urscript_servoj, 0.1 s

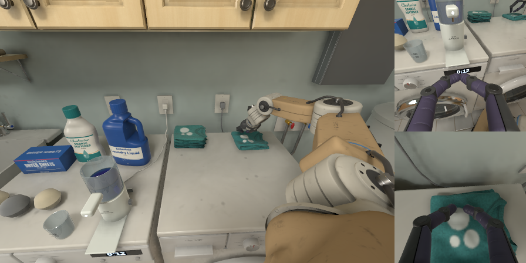R joints 114 90 -121 74 -47 -22 -149, 370 -792 50, 39 -54 -75, -80 -61 2, 11, tips 0 -15 146, 0 13 147. L joints 7 26 -28 138 -46 -43 142, 338 31 61, 54 -73 -41, -81 -59 0, 0, tips 0 7 145, 0 -7 146. Torso joints 458. Base. Head -49 32. Camera 82 -70 500, 56 -64 -52, -75 -66 0
servoj([1.9828, 1.5640, -2.1186, 1.2990, -0.8127, -0.3910, -2.5978]) # right
rq_move(232) # right
set_thumb([0.000, -0.015, 0.146]) # right
set_index([0.000, 0.013, 0.147]) # right
servoj([0.1249, 0.4582, -0.4852, 2.4028, -0.8093, -0.7503, 2.4741]) # left
rq_move(255) # left
set_thumb([0.000, 0.007, 0.145]) # left
set_index([0.000, -0.007, 0.146]) # left
set_torso([0.458])
set_base([0.000, 0.000, 0.0000])
set_head([-0.8491, 0.5498])

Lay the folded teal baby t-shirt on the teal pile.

servoj([1.9789, 1.5697, -2.1143, 1.3530, -0.8186, -0.4348, -2.6146]) # right
rq_move(221) # right
set_thumb([0.000, -0.017, 0.146]) # right
set_index([0.000, 0.016, 0.146]) # right
set_thumb([0.000, 0.004, 0.144]) # left
set_index([0.000, -0.003, 0.144]) # left
